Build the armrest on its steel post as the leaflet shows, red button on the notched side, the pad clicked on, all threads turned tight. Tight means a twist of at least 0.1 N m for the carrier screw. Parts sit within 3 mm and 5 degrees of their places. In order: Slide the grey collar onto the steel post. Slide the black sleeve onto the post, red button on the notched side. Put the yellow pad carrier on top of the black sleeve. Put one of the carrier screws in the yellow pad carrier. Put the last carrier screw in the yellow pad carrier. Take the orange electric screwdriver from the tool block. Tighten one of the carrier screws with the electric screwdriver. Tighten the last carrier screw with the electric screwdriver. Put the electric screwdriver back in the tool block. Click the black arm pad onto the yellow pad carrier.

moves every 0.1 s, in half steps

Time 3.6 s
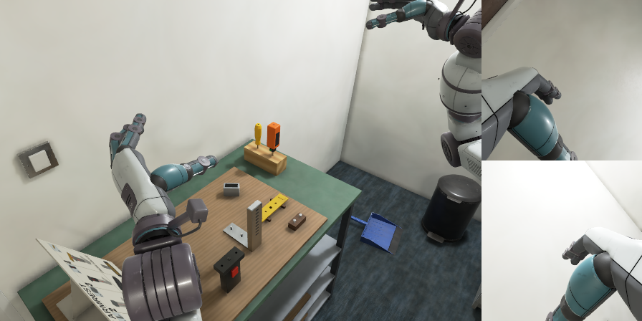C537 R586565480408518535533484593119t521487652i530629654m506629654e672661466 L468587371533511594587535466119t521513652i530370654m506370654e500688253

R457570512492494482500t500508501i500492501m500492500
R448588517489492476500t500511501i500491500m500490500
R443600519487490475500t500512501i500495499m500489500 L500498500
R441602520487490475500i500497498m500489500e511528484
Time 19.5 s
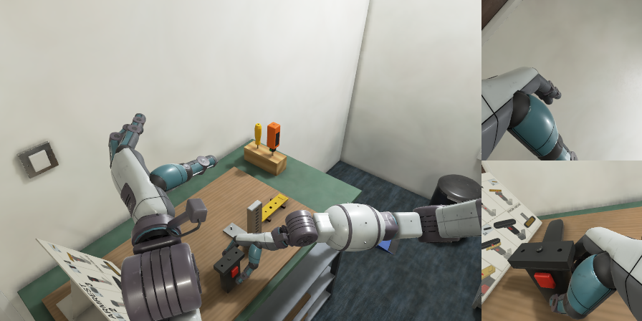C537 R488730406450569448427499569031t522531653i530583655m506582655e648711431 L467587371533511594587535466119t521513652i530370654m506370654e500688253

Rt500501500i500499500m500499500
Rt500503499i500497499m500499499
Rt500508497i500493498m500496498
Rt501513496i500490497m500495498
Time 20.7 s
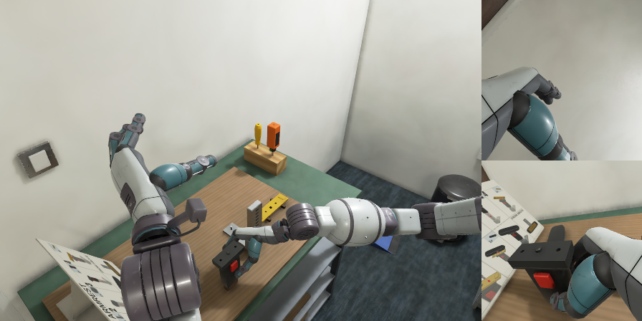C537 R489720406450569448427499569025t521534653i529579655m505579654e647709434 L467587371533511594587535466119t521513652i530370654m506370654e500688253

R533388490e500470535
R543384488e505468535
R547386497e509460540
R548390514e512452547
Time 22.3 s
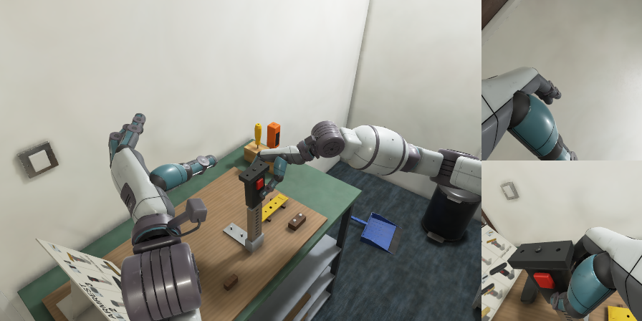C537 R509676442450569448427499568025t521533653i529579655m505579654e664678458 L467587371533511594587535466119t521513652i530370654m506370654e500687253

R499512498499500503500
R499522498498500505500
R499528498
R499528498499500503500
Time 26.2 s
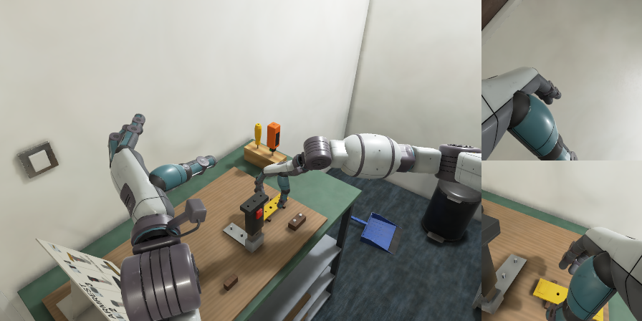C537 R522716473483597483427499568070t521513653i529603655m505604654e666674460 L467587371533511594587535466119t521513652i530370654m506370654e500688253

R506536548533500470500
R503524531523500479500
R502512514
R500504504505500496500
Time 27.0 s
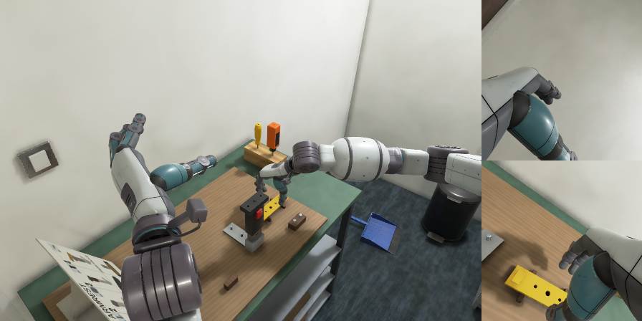C537 R523723482500600501427499568069t521513653i529603655m505603655e658676461 L467587371533511594587535466119t521513652i530370654m506370654e500687253

R497552497m500495500
R497548499501500502500i500495500m500495500
R499544498t500501500i500499500m500499500
R502534499t500505500i500497500m500498500
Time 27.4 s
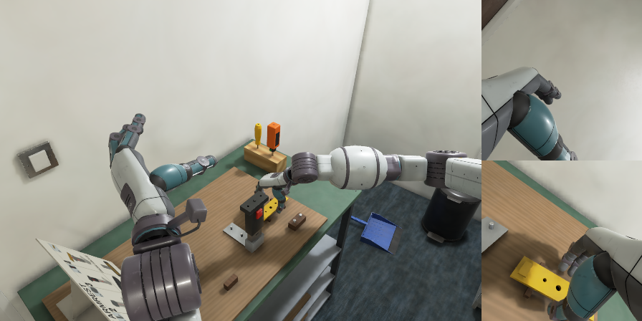C537 R523732481500600501427499568058t521519653i529598655m506598655e658679459 L467587371533511594587535466119t521513652i530370654m506370654e500688253

R500516500t500499500i500499500m500499500
Rt500503500i500496500m500498500
Rt500499500i500499500
Rt500501500i500498500m500498500
Rt500504500i501495500m500495500
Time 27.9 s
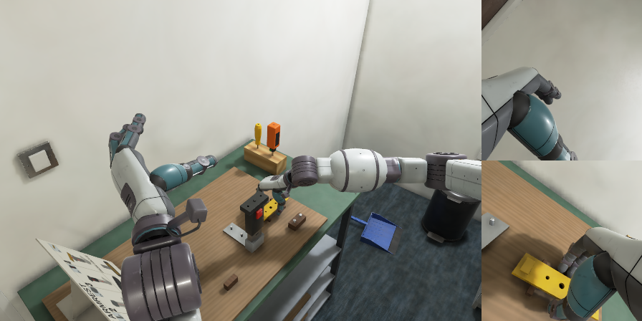C537 R523735481499600501427499568054t521521653i529595655m506596655e658680458 L467587371533511594587535466119t521513652i530370654m506370654e500687253

Rt500507500i501492500m500492500
Rt500510500m500490500
Rt500504500i500493500m500495500
Rt500499500i500498500m500500499
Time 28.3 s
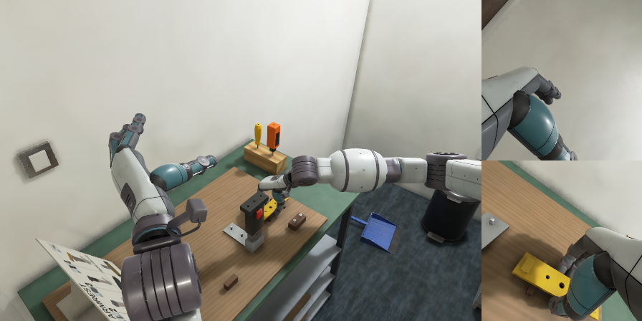C537 R523735481499600501427499568041t521527654i530588655m506588655e658680458 L467587371533511594587535466119t521513652i530370654m506370654e500687253

Rt500503499i499495499m500499499
R500502500t501509498i499494498m500498499
Rt501513498i500493498m500496499
Rt501512498
Rt501512498i500492498
Rm500496499
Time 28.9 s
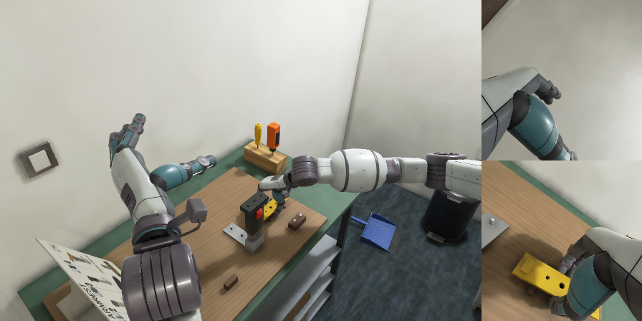C537 R523736481499600501427499568039t521527653i530586654m506587654e658680458 L467587371533511594587535466119t521513652i530370654m506370654e500687253

hold
R500496500
R500478500
R497452499
R490424493
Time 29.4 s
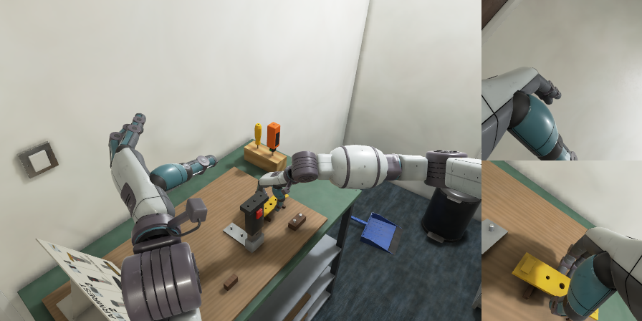C537 R523729481499600501427499568039t521527653i530586654m506587654e658678459 L467587371533511594587535466119t521513652i530370654m506370654e500687253

R483404486
R478394481e471474519
R475390478e462474519
R474392476e456478515
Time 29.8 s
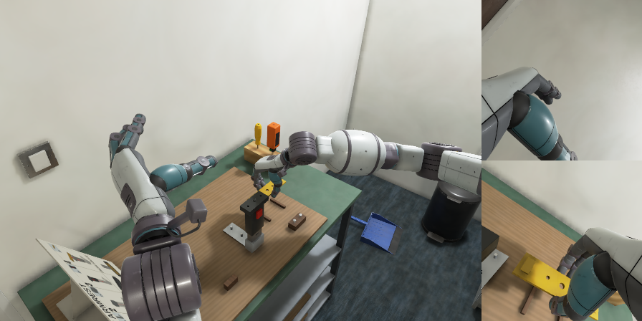C537 R518707477499600501427499568039t521527653i530586654m506587654e653674463 L467587371533511594587535466119t521513652i530370654m506370654e500688253

R474390476e453480512
R475394469e448480510
R474398461
R472406447
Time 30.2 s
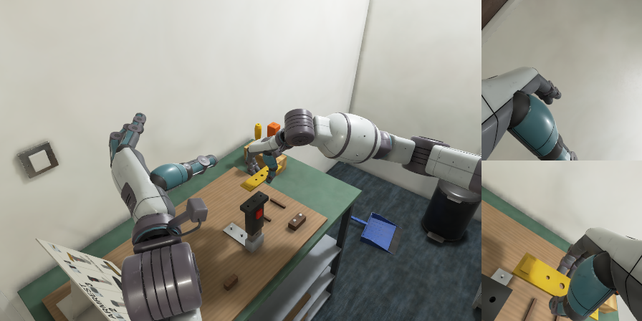C537 R513685470499600501427499569039t521527653i530586654m506587654e642670465 L468587371533511594587535466119t521513652i530370654m506370654e500687253

R472420432501500497500
R473448411
R477476399
R483498398
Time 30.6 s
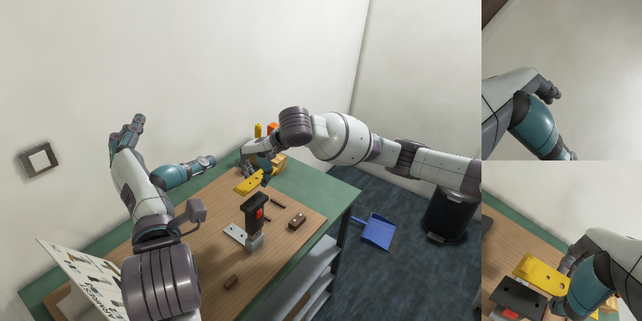C537 R508676450500600501427499569039t521527653i530586654m506587654e628671463 L467587371533511594587535466119t521513652i530370654m506370654e500688253

R486508410500502500500e455518483
R492520438
R496526467
R499520487
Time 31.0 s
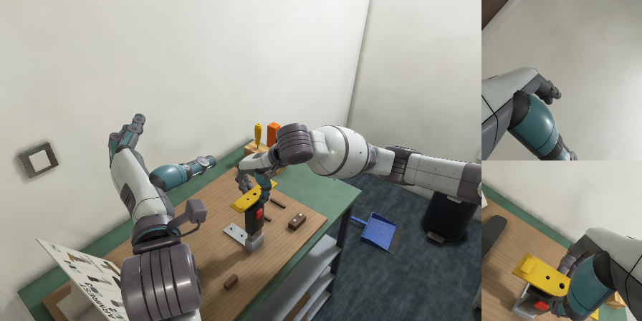C537 R506679439500600502428499569039t521527653i530586654m506587654e622674460 L467587371533511594587535466119t521513652i530370654m506370654e500688253

hold
hold
hold
R499508498499498498500
R499514498501498497500
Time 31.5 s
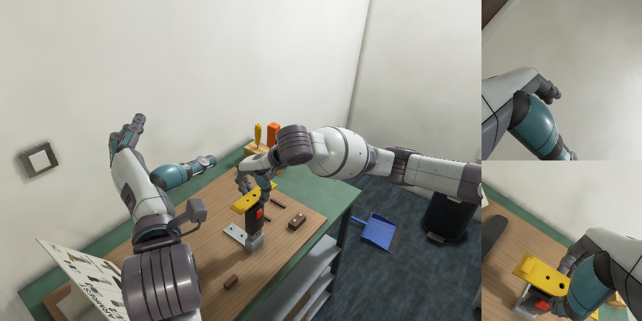C537 R506681439500600501427499569039t521527653i530586654m506587654e622675460 L467587371533511594587535466119t521513652i530370654m506370654e500688253

R499516498
R500514500
R502512499
R502510499
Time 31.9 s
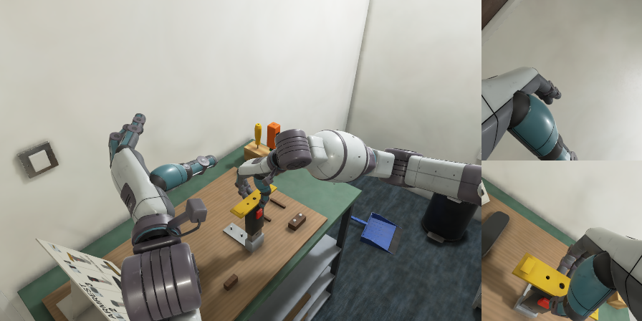C537 R506684439501600502427500569039t521527653i530586654m506587654e623676459 L467587371533511594587535466119t521513652i530370654m506370654e500688253

R500506500
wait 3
R500502500t500506499i500496500m500498500
Rt500501500i500499500m500499500
Rt500499500i500501500m500501500
hold
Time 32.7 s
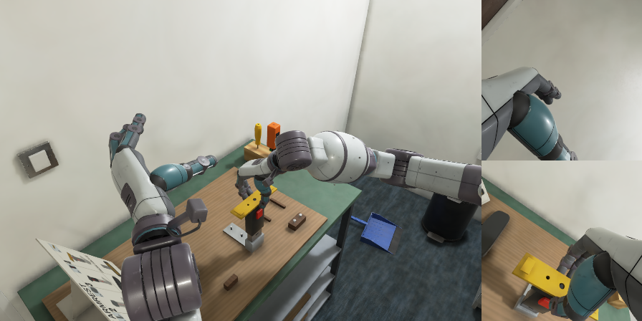C537 R506684439501600502427500569042t521525653i530588655m506588654e623676459 L467587371533511594587535466119t521513652i530370654m506370654e500688253

Rt500499500i500501500m500502500
Rt500499500i500501500
Rt500495500i500506500m500505500
Rt500493500i500508500m500507500
Rt500495500
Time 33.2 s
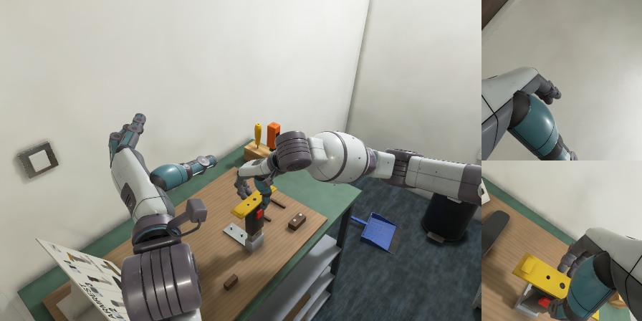C537 R506685439501600502427500569054t521520653i530594655m506594654e623676459 L467587371533511594587535466119t521513652i530370654m506370654e500688253

Rt500498500
hold
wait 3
R500482500t500497500i500503500m500503500
R500464500t500494500i500507500m500507500
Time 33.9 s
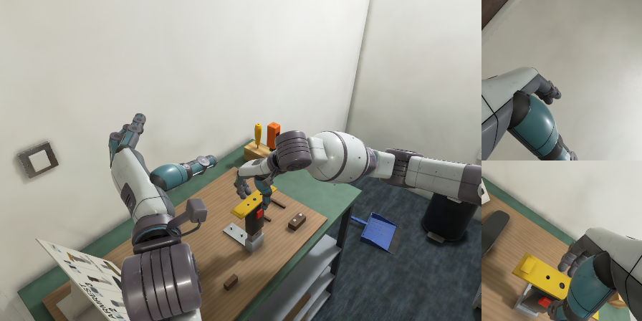C537 R506684439501600502427500569057t521519653i530597655m506597654e623676459 L467587371533511594587535466119t521513652i530370654m506370654e500688253

R499456498
R499462498
R500476500
hold
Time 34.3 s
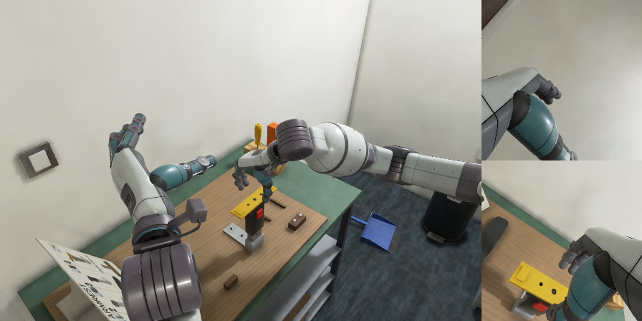C537 R506676439501600502427499569069t521514653i530603655m506603654e619673460 L467587371533511594587535466119t521513652i530370654m506370654e500688253

hold
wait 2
Rt501496501i499504501m500494498
Rt500488501i496513501m500478487
Rt501480500i494518500m502456462
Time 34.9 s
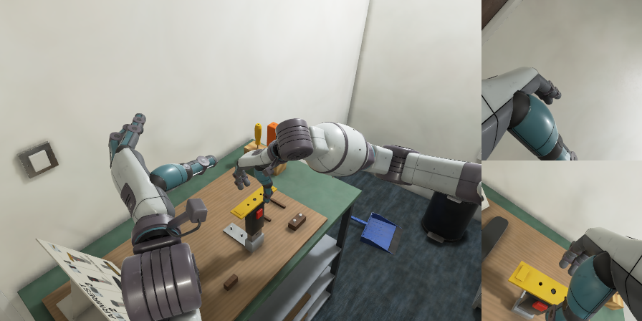C537 R506676439501600502427500569072t521509654i529608656m506595651e620673460 L467587371533511594587535466119t521513652i530370654m506370654e500688253

Rt500478498i493518498m502460452
Rt500484498i495514497m503476455
Rt500492498
hold
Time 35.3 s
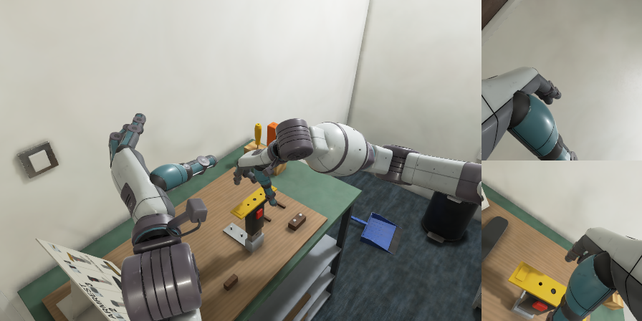C537 R506676439501600502427500569085t521486652i522628653m508554597e620673460 L467587371533511594587535466119t521513652i530370654m506370654e500688253

Rm500500496
hold
hold
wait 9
R515508515502500499500t500506502i500492502
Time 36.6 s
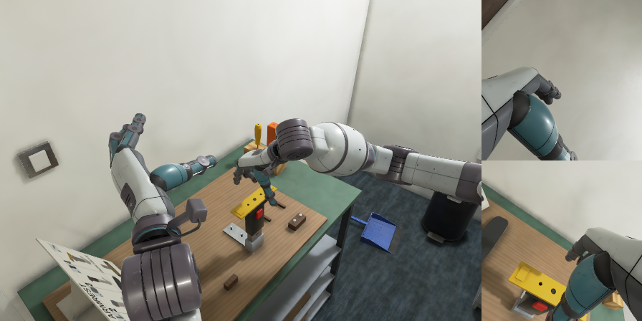C537 R506676439501600502427500569085t521486652i521629653m508554593e620673460 L467587371533511594587535466119t521513652i530370654m506370654e500688253

R533518535504500498500t500510502i500488502
R554532557505500496500t500512501i500486501
R569540570504500494500t500511500i500488500e598480524
R577548573506500493500i500490500e611474523
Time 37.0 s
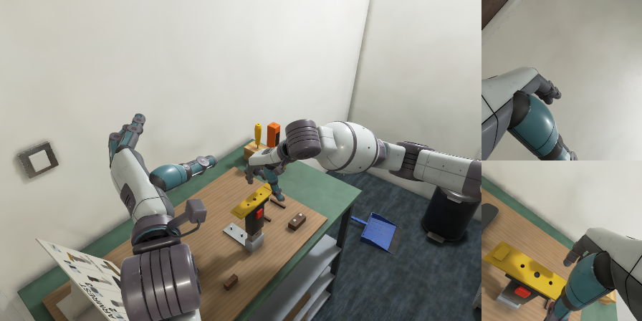C537 R516682449504600505427500569065t521498654i522613655m508554593e634671463 L467587371533511594587535466119t521513652i530370654m506370654e500688253

R577556569508500494500i500490498e611474518
R574570557507500492500t500501498i500489492
R568582549507500492500t500505500i502489487
R559592533509500491500t500508500i503491484
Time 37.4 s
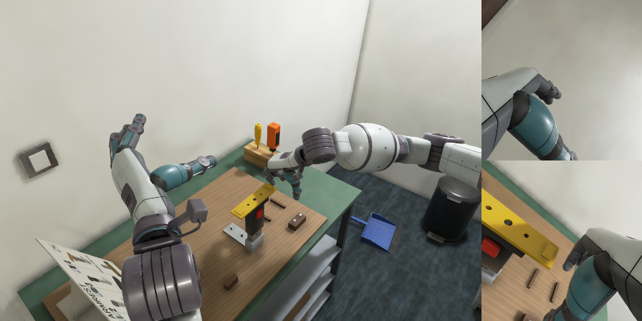C537 R532696462509599510427499568052t522503653i522598647m508554593e656667466 L467587371533511594587535466119t521513652i530370654m506370654e500688253

R553602516509500491500t500509499i503491488
R543606498509500491500t501510493i502491494
R534602487509498491500t502511485i501490498
R520584482508498494500t502512481i501490499e510522487
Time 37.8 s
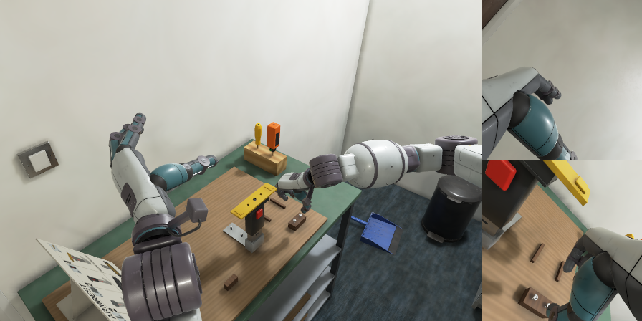C537 R542718463515597517427500568033t523517647i525587636m508554593e665669463 L468587371533511594587535466119t521513652i530370654m506370654e500688253

R511558484506500495500t501510486i500495500e503516492
R505528491t500509493i500496500
Rt500509498
Rt500507500
